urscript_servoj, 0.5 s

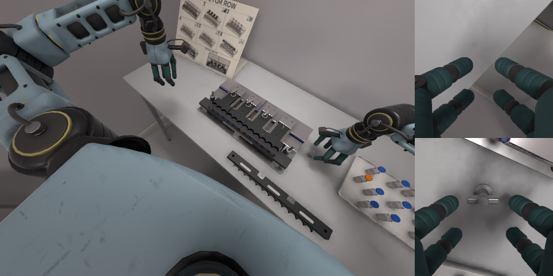R joints 94 50 -111 96 -89 72 -146, 493 -247 50, -1 0 -100, 98 19 0, 46, tips 19 -31 132, 19 31 131, -19 31 131, -19 -31 131. L joints 90 86 -79 119 -85 99 -120, 387 369 195, 0 0 -100, -89 -46 0, 20, tips 19 18 131, 19 -18 131, -19 -18 131, -19 18 131. Torso joints 692. Base. Camera 106 33 550, 38 23 -90, 52 -86 0
servoj([1.6474, 0.8812, -1.9385, 1.6689, -1.5482, 1.2601, -2.5533]) # right
rq_move(149) # right
set_thumb([0.019, -0.031, 0.132]) # right
set_index([0.019, 0.031, 0.131]) # right
set_middle([-0.019, 0.031, 0.131]) # right
set_ring([-0.019, -0.031, 0.131]) # right
servoj([1.5631, 1.5025, -1.3788, 2.0709, -1.4837, 1.7284, -2.0903]) # left
rq_move(210) # left
set_thumb([0.019, 0.018, 0.131]) # left
set_index([0.019, -0.018, 0.131]) # left
set_middle([-0.019, -0.018, 0.131]) # left
set_ring([-0.019, 0.018, 0.131]) # left
set_torso([0.692])
set_base([0.000, 0.000, 0.0000])

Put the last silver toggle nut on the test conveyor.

servoj([1.6056, 0.8788, -1.9526, 1.6472, -1.5798, 1.2134, -2.5370]) # right
rq_move(148) # right
set_thumb([0.019, -0.032, 0.132]) # right
set_index([0.019, 0.032, 0.131]) # right
set_index([0.019, -0.018, 0.132]) # left
set_base([0.000, 0.000, -0.0005])
